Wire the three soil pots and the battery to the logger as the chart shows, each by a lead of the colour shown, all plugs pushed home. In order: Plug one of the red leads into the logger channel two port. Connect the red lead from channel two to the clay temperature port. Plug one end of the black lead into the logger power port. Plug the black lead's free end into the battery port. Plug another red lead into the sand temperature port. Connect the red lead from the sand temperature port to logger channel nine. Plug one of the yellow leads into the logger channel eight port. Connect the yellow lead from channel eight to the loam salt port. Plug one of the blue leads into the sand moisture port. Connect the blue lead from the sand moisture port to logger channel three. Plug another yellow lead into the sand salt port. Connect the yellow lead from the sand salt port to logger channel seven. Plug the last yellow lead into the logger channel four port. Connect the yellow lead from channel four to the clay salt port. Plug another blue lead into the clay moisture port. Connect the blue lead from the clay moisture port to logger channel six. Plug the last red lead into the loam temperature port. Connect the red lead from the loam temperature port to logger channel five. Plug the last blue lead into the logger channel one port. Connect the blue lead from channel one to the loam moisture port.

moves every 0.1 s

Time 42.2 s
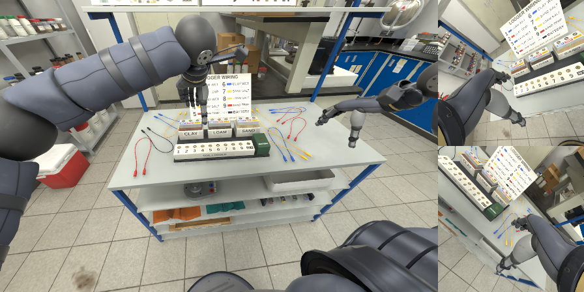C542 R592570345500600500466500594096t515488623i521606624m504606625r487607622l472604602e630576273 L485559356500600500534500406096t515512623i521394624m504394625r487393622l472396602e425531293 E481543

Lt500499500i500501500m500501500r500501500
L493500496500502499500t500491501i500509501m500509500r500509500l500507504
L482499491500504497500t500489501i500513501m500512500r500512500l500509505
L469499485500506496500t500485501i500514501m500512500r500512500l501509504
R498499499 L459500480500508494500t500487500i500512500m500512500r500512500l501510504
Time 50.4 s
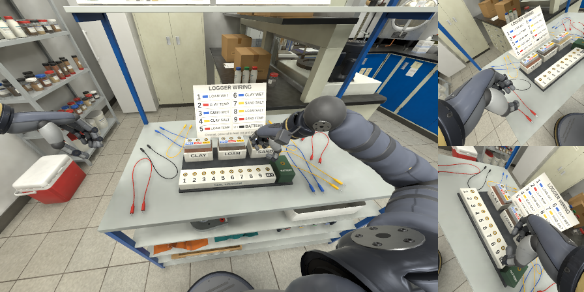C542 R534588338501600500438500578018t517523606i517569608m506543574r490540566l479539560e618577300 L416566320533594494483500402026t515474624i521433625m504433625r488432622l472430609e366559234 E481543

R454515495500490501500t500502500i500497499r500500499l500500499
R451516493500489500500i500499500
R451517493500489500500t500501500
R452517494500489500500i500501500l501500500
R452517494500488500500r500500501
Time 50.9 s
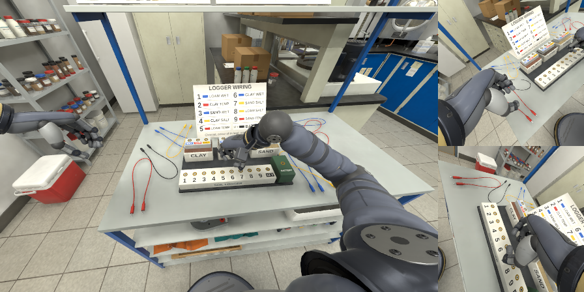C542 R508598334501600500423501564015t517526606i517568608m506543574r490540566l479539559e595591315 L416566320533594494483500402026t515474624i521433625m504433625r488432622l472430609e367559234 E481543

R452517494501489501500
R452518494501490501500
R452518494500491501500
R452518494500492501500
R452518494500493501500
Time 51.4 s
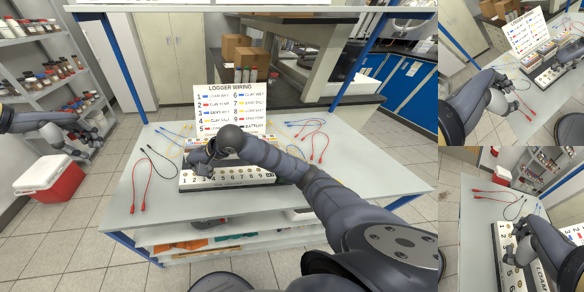C542 R481608330500600500412501548015t517526606i517568608m506543574r490540566l479539559e571599321 L416566320533594494483500402026t515474624i521433625m504433625r488432622l472430609e367559234 E481543

R452519494500495500500
R452519495500496500500
R452519495500496501500
R453519495
R453520494501498501500
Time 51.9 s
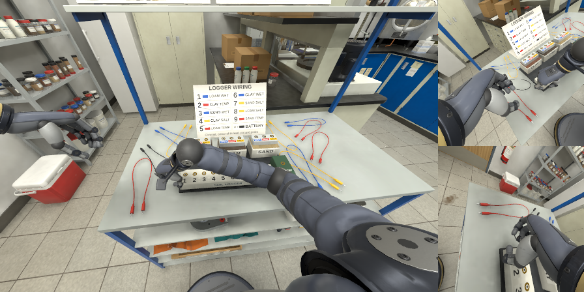C542 R454618327501600499409501541015t517526606i517568608m506543574r490540566l479539559e548604321 L416566320533594494483500402026t515474624i521433625m504433625r488432622l472430609e367559234 E481543

R453520494501498501500
R453520495500499501500
R456518496500499501500
R464515497
R475511498500500501500
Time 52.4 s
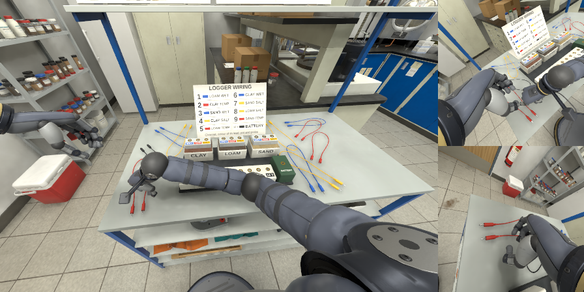C542 R429628323501600500407501537015t517526606i517568608m506543574r490540566l479539559e528604316 L416566320534594494483500402026t515474624i521433625m504433625r488432622l472430609e367559234 E481543

R484507499
R492504500500500501500
hold
R500500500
hold
hold
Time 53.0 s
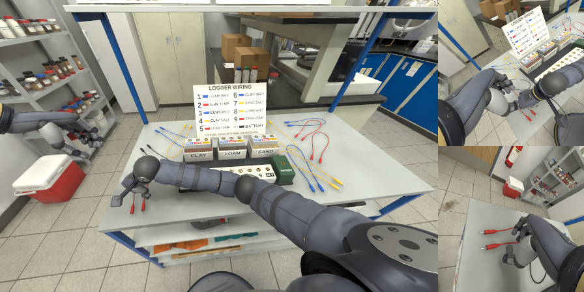C542 R424630323500600500407500537015t517526606i517568608m506543574r490540566l479539559e524604314 L416566320534594494483500402026t515474624i521433625m504433625r488432622l472430609e367559234 E481543

R502506494
R504512489
R505513487
R504513489
R503515493
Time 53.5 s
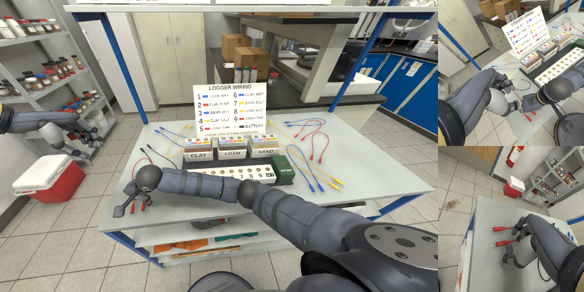C542 R426636318500600500407500537015t517526606i517568608m506543574r490540566l479539559e527608312 L416566320534594494483500402026t515474624i521433625m504433625r488432622l472430609e367559234 E481543

R501515498
R500512500
R500509500
R500507500
R500505500500499500500t501504500i500496500
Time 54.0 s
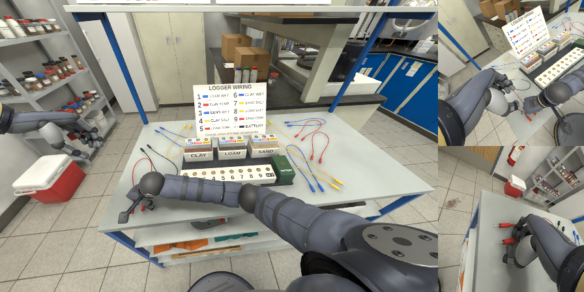C542 R426642317500600500407500537015t517526606i517568608m506543574r490540566l479539559e528610310 L416566320534594494483500402026t515474624i521433625m504433625r488432622l472430609e367559234 E481543

R500502500500493500500t501505500i501495500
R500501500500486500500
R500501500500483500500i500496501
R500501500500483500500i500496501
R500501500500483500500t500502500i500496500
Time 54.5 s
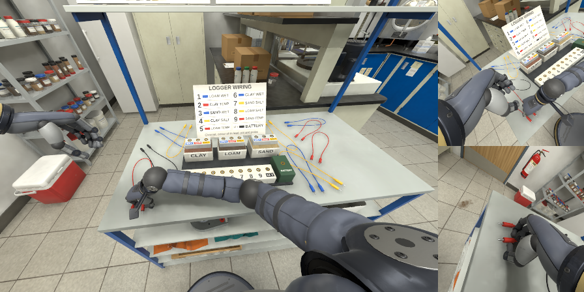C542 R426642317500600500401500514007t518531606i518562608m506543574r490540566l479539559e528607313 L416566320534594494483500402026t515474624i521433625m504433625r488432622l472430609e367559234 E481543

R501502500500483500500t500503500i501495500
R501502500499483500500t500504500i501495500
R500501499499483500500e497490507
R500501499500483500500t500500499i500499500
R500501500500484500500t500503498i500497498m500500498r500500498l500500499
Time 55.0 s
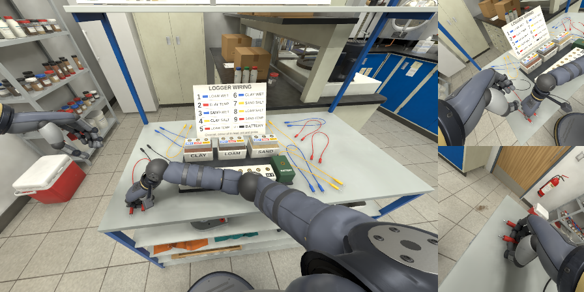C542 R426643317500600500402500481002t518533607i519557608m506543574r490540566l479539559e527603316 L416566320534594494483500402026t515474624i521433625m504433625r488432622l472430609e367559234 E481543

R500501500500490500500t501507496i501494496m500500497r500500497l500500497
R500501500500496500500t501508496i501493496m500500497
Rt501509496i502492497m500500497r500500497l501500497
Rm500500497r500500497
Ri501492497m500500497l501501498
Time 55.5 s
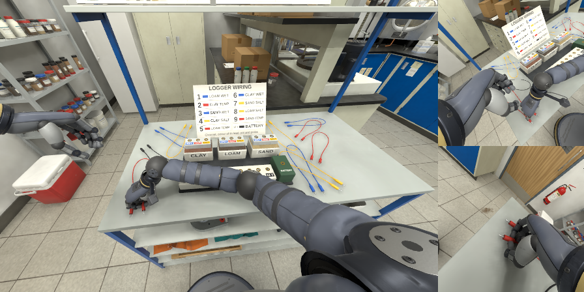C542 R426643317500600500404500472000t518535605i520556607m506543569r490540562l479539556e526602317 L416566320534594494483500402026t515474624i521433625m504433625r488432622l472430609e367559234 E481543

Rm500500497r500500497l500500498
Rm500500497l500500498
hold
R500500500t501511495i502490495m500501497r500501498l500501498
R500496500t501516491i503485491
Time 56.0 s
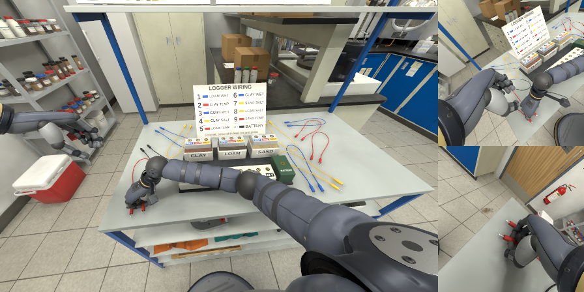C542 R426643317500600500404500472000t518535606i519556607m506544565r490540559l479540553e526602317 L416566320534594494483500402026t515474624i521433625m504433625r488432622l472430609e367559234 E481543

R501491501t502517491i504485490r500501498
R502484501501500500500t502518490i504483489m500501499r500501499l500501499
R504480502503501499500i504483489
R510479506507501498500r499501499l500501499
R516480509510501497500r499501499
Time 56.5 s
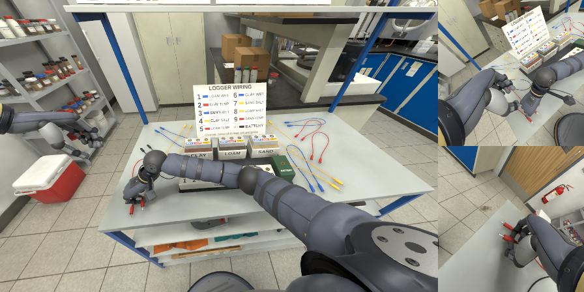C542 R428634319501600506404503473000t518536606i519556608m506545563r490541557l478541551e528598320 L416566320534594494483500402026t515474624i521433625m504433625r488432622l472430609e367559234 E481543

R520481511513502497500
R522482512516503497500
R522485511517503497500
R521488511517504497500
R519490510516504498500
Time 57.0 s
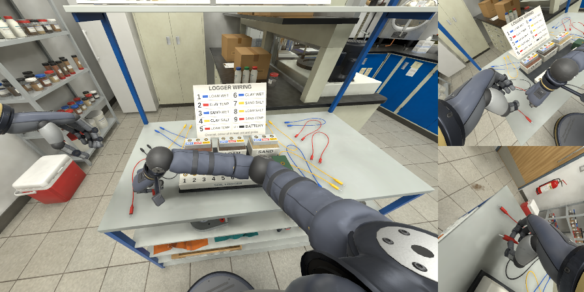C542 R440625326507594534403514481000t518536606i519556608m506545563r490542556l478542551e536593326 L416566320534594494483500402026t515474624i521433625m504433625r488432622l472430609e367559234 E481543

R517491510516504499500
R516492509517505499500
R516492508516505500500
R515493507516505501500
R514494507516506502500
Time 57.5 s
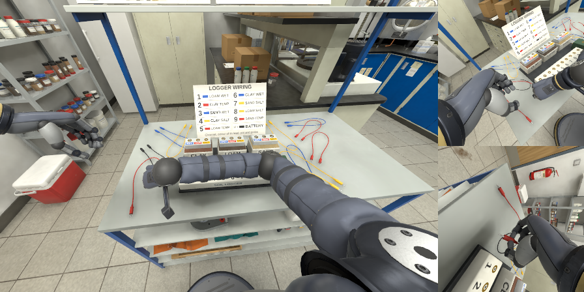C542 R449620332511579561402517495000t518536606i519556608m506545563r490542556l478542551e542591328 L416566320534594494483500402026t515474624i521433625m504433625r488432622l472430609e367559234 E481543

R515495508516506503500
R516495509516506503500
R519494511516506504500e513498502
R522492513515506505500e519498502
R529490517514505505500
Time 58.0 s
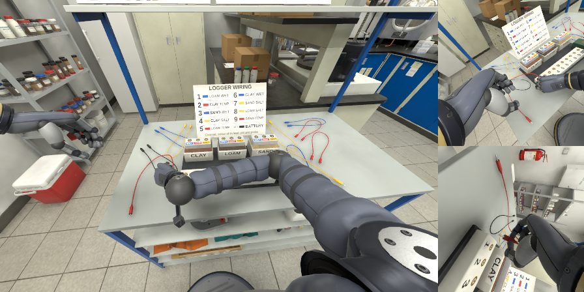C542 R459615339514558580401508511000t518536606i519556608m506545563r490542556l478542551e550591328 L416566320534594494483500402026t515474624i521433625m504433625r488432622l472430609e367559234 E481543

R534490520512504504500t502517491i504483487r500501499
R531491520508503503500
R525493516505502502500
R516495511
R509497506501501501500
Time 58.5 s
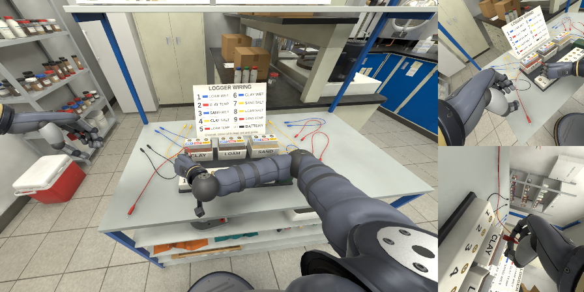C542 R473611348515548587401501516000t518536606i519556608m506545563r490543556l478542551e566589328 L416566320534594494483500402026t515474624i521433625m504433625r488432622l472430609e366559234 E481543

R504498503
hold
hold
R500501500501500500500
R500505500505500501500
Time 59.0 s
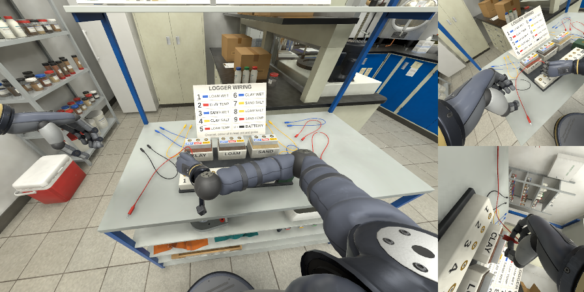C542 R475610349515547587401499517000t518536606i519556607m506545563r490543556l478542551e567589328 L416566320534594494483500402026t515474624i521433625m504433625r488432622l472430609e367559234 E481543

R500509501509501502500e501507497
R501512502512501503500e501510495
R501514501514501504500e502513493
R501512501513500503500
R500509501510500502500
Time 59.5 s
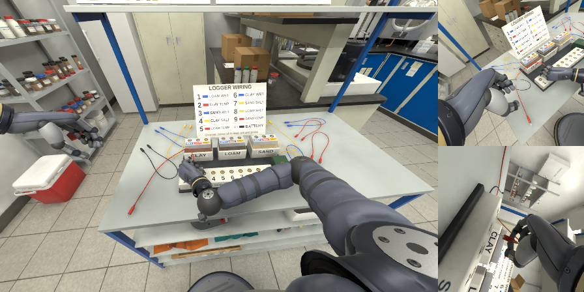C542 R475615350514530594402491517000t518536606i519556607m506545563r490543556l478542551e568595325 L416566320534594494483500402026t515474624i521433625m504433625r488432622l472430609e367559234 E481543

R500505500
hold
hold
R500503500
R500506501500500499500
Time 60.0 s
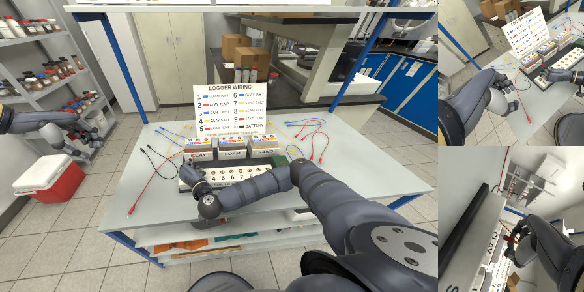C542 R475617351514524596402488517000t518536606i519556607m506545563r490543556l478542551e568596324 L416566320534594494483500402026t515474624i521433625m504433625r488432622l472430609e367559234 E481543

R500506501
R500505500t501516492i504482487
R500504500
R500503500
R501502500
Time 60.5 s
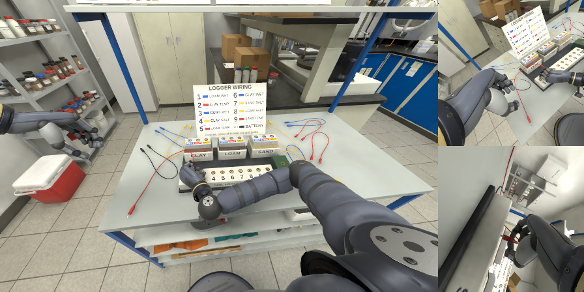C542 R475620351514524596402489517000t518536606i519556608m506545563r490543556l478542551e568597324 L416566320534594494483500402026t515474624i521433625m504433625r488432622l472430609e367559234 E481543

R501503499
R500503497
R500503495
R500503495
R500504497
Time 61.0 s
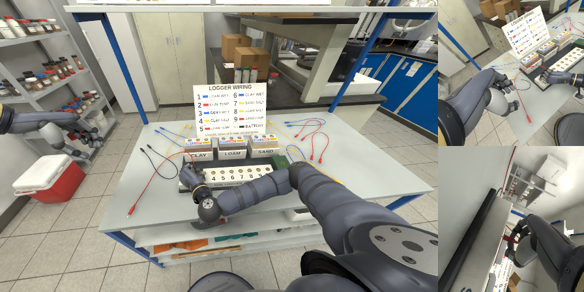C542 R475621350514524596402489517000t517536606i519556608m506545563r490543556l478542551e567598323 L416566320534594494483500402026t515474624i521433625m504433625r488432622l472430609e367559234 E481543

hold
hold
hold
R501504499
R502505498
R502507498
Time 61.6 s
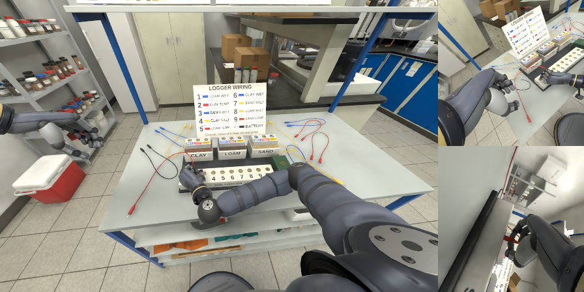C542 R475622349514524596402489517000t517536606i519556608m506545563r490543556l478542551e567599323 L416566320534594494483500402026t515474624i521433625m504433625r488432622l472430609e367559234 E481543

R502508499
R501509499
R501509500
R502509501
R502509502
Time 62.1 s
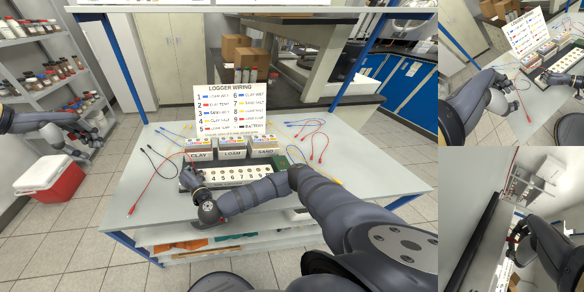C542 R474623349513523596402488517000t515536606i519556608m506545563r490543556l478542551e567600322 L416566320534594494483500402026t515474624i521433625m504433625r488432622l472430609e367559234 E481543

R503509501
R504509499
R504509498
R503509498t505515492
R501508498
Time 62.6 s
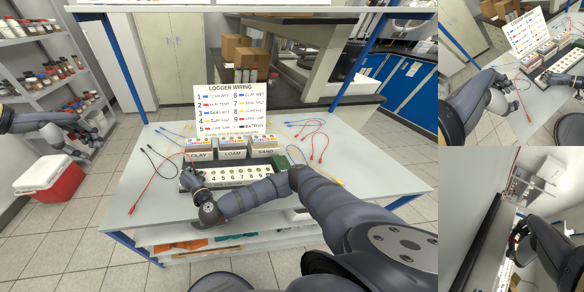C542 R475624349513524596402488517000t515536606i519556608m506545563r490543556l478542551e568600322 L416566320534594494483500402026t515474624i521433625m504433625r488432622l472430609e367559234 E481543

R501508499
hold
R502509500
hold
hold
